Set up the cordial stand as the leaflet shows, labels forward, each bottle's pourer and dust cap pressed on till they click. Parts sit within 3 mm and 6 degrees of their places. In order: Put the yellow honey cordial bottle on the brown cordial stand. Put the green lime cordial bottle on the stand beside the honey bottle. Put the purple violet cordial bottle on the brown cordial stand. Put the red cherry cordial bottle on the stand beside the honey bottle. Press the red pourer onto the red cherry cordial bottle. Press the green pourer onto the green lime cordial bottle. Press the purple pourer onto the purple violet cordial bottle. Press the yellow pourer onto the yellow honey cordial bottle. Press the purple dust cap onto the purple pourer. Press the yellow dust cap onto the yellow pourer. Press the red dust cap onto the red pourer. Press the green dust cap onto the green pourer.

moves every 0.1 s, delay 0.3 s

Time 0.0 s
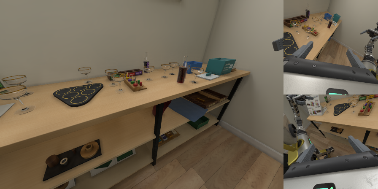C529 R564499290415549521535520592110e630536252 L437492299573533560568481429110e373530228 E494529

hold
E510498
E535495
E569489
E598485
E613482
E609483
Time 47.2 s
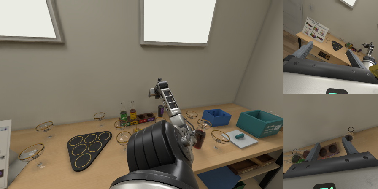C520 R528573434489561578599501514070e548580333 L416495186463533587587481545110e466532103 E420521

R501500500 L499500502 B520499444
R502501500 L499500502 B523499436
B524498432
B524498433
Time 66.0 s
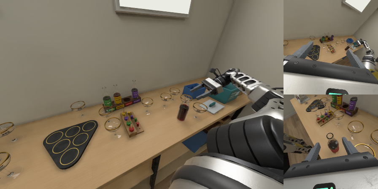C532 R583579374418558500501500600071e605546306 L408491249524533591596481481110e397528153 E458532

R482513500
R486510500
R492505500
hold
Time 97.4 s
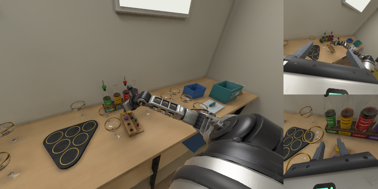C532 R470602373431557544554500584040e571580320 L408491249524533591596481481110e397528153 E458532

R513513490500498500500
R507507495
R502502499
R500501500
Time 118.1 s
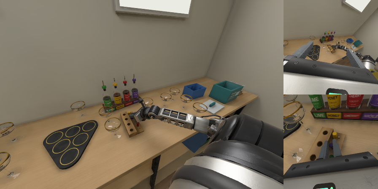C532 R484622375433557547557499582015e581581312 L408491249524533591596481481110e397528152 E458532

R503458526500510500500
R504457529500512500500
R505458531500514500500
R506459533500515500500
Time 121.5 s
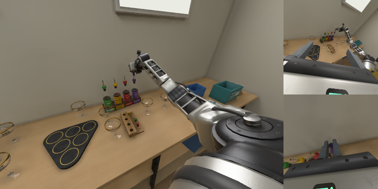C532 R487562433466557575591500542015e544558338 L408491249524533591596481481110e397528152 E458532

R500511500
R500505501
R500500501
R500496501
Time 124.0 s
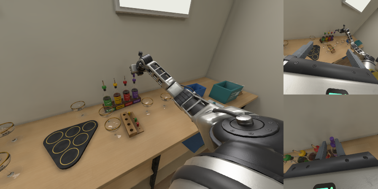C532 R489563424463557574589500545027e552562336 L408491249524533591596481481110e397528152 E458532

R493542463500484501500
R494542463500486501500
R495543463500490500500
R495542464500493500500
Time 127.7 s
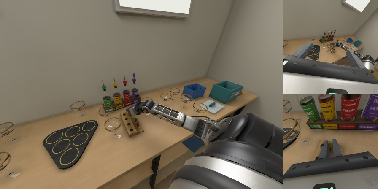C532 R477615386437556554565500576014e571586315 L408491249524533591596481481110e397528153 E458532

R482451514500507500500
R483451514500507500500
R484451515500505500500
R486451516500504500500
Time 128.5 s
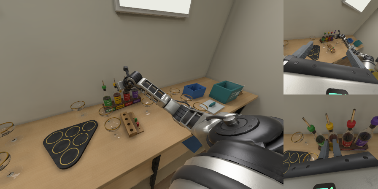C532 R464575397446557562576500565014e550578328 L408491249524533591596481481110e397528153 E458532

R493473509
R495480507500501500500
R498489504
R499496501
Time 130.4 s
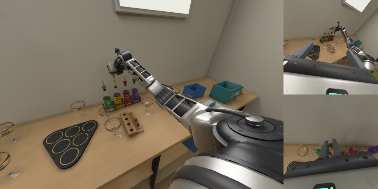C532 R452557412447557563577500564014e530560337 L408491249524533591596481481110e397528153 E458532

R500518500
R501515500
R501513500
R500511501
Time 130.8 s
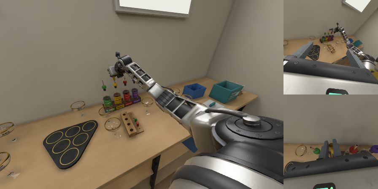C532 R452563412447557563577500564014e531563336 L408491249524533591596481481110e397528153 E458532

R499507501
R500501501
R500497501
R500494500
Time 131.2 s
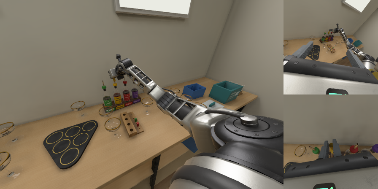C532 R452564412446555564577500564014e532565336 L408491249524533591596481481110e397528153 E458532

R500493500
hold
hold
hold
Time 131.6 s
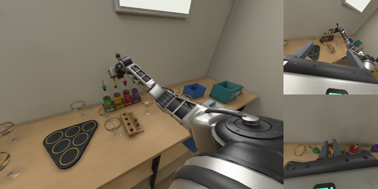C532 R452564412447557563577500564014e531563335 L408491249524533591596481481110e397528152 E458532

hold
hold
hold
R500502499
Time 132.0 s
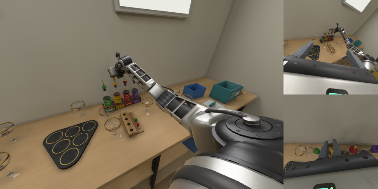C532 R452563412447557563577500564014e531563336 L408491249524533591596481481110e397528152 E458532

R500505499501500500514
R500504499
hold
R501503500
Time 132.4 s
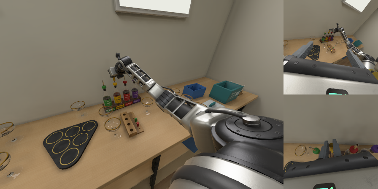C532 R452564412447557563577500564014e531563336 L408491249524533591596481481110e397528152 E458532

R501501499
R506494493
R512489486
R520496478
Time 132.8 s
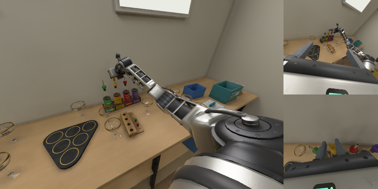C532 R452564412447556563577500564028e531564335 L408491249524533591596481481110e397528152 E458532

R524509472499498500500
R526522470499495500500e539523489
R526530470499494500500
R525535469499493500500
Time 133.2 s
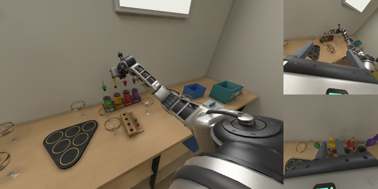C532 R459562405447556563576500565028e538566335 L408491249524533591596481481110e397528153 E458532

R525535469500492500500
R525534469500492499500
R525534469499493499500
R525534469499494499500
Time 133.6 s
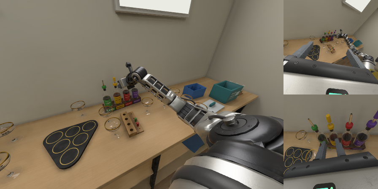C532 R470574391441557558570500571028e555575329 L408491249524533591596481481110e397528153 E458532

R525534469499495500500
R526534469499496500500
R526534470
R526533470500498499500
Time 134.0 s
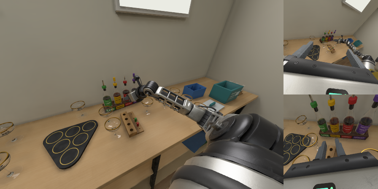C532 R480588378436558551563500578028e575577320 L408491249524533591596481481110e397528153 E458532

R525533471500498499500
R522529474499498499500
R519525478
R515519484500499500500
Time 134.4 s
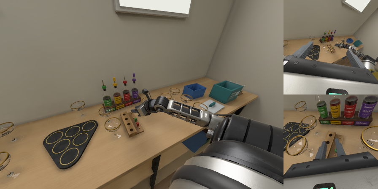C532 R492603365435558549560500580028e590576307 L408491249524533591596481481110e397528153 E458532

R511514488500499500500
R505507494
R501503498
R500501500
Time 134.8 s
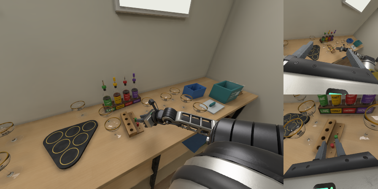C532 R499612356434558547558500581028e598576296 L408491249524533591596481481110e397528153 E458532

hold
hold
hold
hold
R495508503
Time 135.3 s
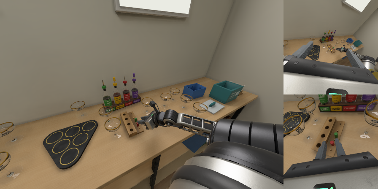C532 R500614355434558547558500582028e599576294 L408491249524533591596481481110e397528153 E458532

R491517506
R490519508
R491517506
R493514505
R495512504
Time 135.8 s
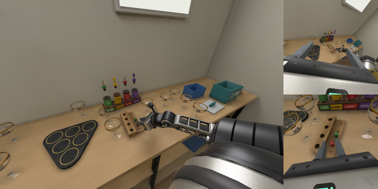C532 R497618357434559547558500582028e597579295 L408491249524533591596481481110e397528153 E458532

R497507502
hold
hold
R500501500500499499472
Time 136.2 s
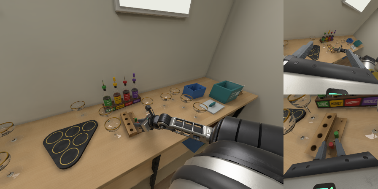C532 R494624359434558547558500582028e592583296 L408491249524533591596481481110e397528153 E458532

hold
R500500500500500500500
hold
hold
hold
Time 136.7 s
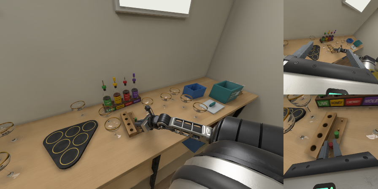C532 R494624359434559546557500582015e592583297 L408491249524533591596481481110e397528153 E458532

R500489502
R499476505500501500500
R494467516500502500500e497490518
R489464528500504500500e489491527
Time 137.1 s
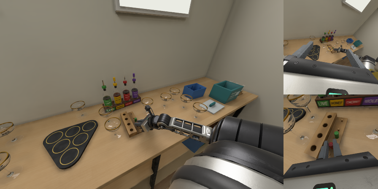C532 R494624359434559546557500582015e592583296 L408491249524533591596481481110e397528153 E458532

R487461535500504500500e483493530
R487460535500505500500e480495529
R488460535500506500500
R488460535500506500500
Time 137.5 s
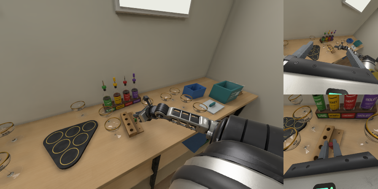C532 R492612366435559549560500580015e590580304 L408491249524533591596481481110e397528153 E458532

R487460535500506500500
R487460535500507500500
R487459536501508500500
R487459536501509500500
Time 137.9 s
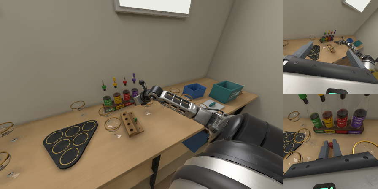C532 R486592383440559554567500574015e581577316 L408491249524533591596481481110e397528153 E458532

R488459535500509500500
R488460534500508501500
R489463531501506501500
R490468527501505500500
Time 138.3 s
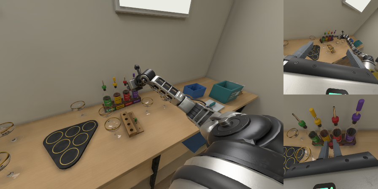C532 R481575398447559561576500565015e565574327 L408491249524533591596481481110e397528153 E458532

R493476521501504500500
R495483515
R498491507500501500500
R499497502
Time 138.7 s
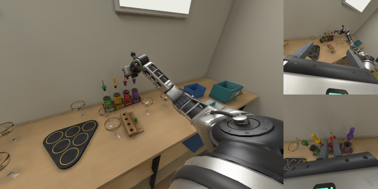C532 R477561410452559565581500559015e550566335 L408491249524533591596481481110e397528153 E458532

hold
hold
hold
hold
hold
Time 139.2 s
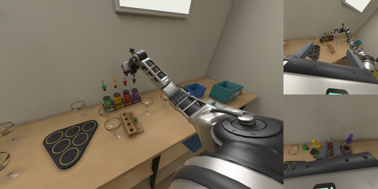C532 R475557414454559566582500557015e546563337 L408491249524533591596481481110e397528153 E458532

R494500508
R489501516
R486502519
R487503517
R492504511
R496507506
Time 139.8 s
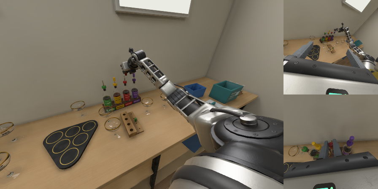C532 R473557417454559566582500557015e542561337 L408491249524533591596481481110e397528153 E458532

R499509502
R500511500
R500514500
R500517500
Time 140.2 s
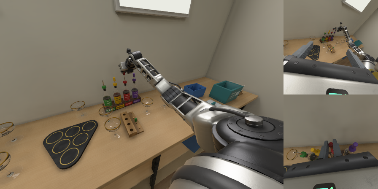C532 R469559423454559566582500557015e537559338 L408491249524533591596481481110e397528153 E458532

R501518500
R501514500
R500512500
R500511501
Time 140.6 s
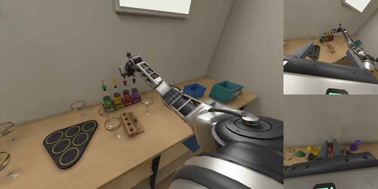C532 R469564423454559566582500557015e538562337 L408491249524533591596481481110e397528153 E458532

R499506501
R499501500
R499497500
R500493500
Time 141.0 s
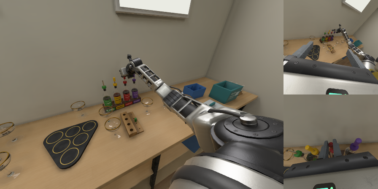C532 R469566423453557567582500557015e539563337 L408491249524533591596481481110e397528153 E458532

R500492500
hold
hold
hold
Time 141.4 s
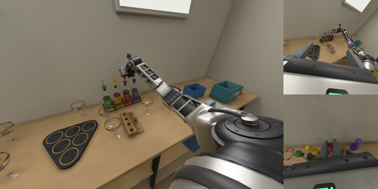C532 R469566423454559566582500557015e539562337 L408491249524533591596481481110e397528152 E458532

R500501499
R500505499501500500513
hold
hold
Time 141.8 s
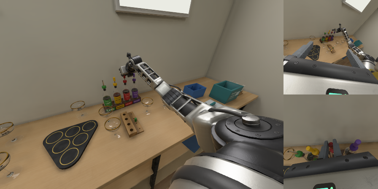C532 R469565423454559566582500557015e538561337 L408491249524533591596481481110e397528152 E458532

R501503500499500500500
R501502499
R505494493
R510488485
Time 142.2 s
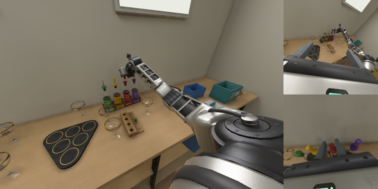C532 R469566423454558567582500557028e539562337 L408491249524533591596481481110e397528153 E458532

R515496475500499500500e523513494
R518511468500497500500
R517525466500495500500
R516533466500494500500
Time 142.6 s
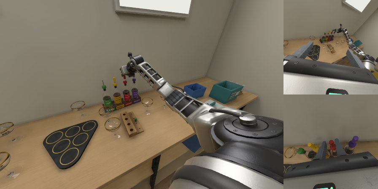C532 R471563420454559566582500557028e542563337 L408491249524533591596481481110e397528153 E458532

R515536465500493500500
R515537465500492500500
R515537465500492500500
R515538465499492500500
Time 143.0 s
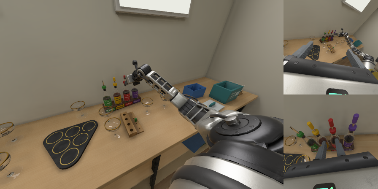C532 R479574404449558563578500563028e557572331 L408491249524533591596481481110e397528152 E458532

R515537465499492500500
R515537465500491500500
R516536465500492500500
R516536466500493500500
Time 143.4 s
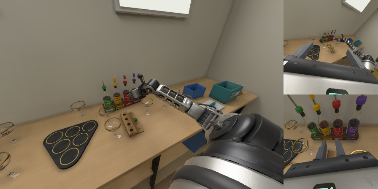C532 R486590388442558557570500572028e575576321 L408491249524533591596481481110e397528152 E458532

R514533469500494500500
R512529473500495500500
R509522479
R506515486500498500500
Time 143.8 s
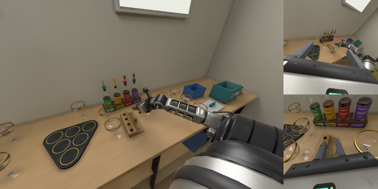C532 R492605373436558550561500579028e588575310 L408491249524533591596481481110e397528152 E458532

R503508493
hold
hold
hold
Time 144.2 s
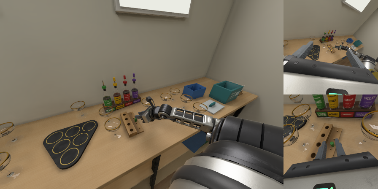C532 R496614365433558547557500582028e594576303 L408491249524533591596481481110e397528152 E458532

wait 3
R496508503
R491516506
R490519507
R491517506
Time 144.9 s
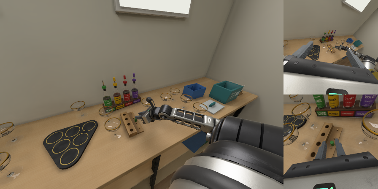C532 R496614365433558547557500582028e594576303 L408491249524533591596481481110e397528152 E458532

R493515505
R494512504
R496507502
hold
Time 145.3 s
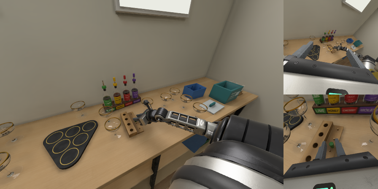C532 R491622368433558547557500582028e589581304 L408491249524533591596481481110e397528152 E458532

hold
R501500500500500500472
hold
hold
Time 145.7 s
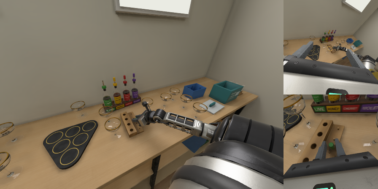C532 R490624369433558547557500582028e587583304 L408491249524533591596481481110e397528152 E458532

hold
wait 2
R499489500
R496477502
R485467507500501500500
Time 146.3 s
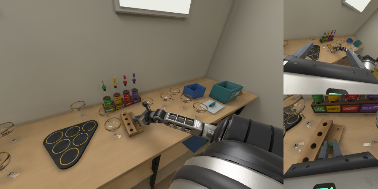C532 R490624369433558547557500582015e587583304 L408491249524533591596481481110e397528152 E458532

R474463513499502500500
R469461516499503500500
R469460516500503500500
R469460516500503500500
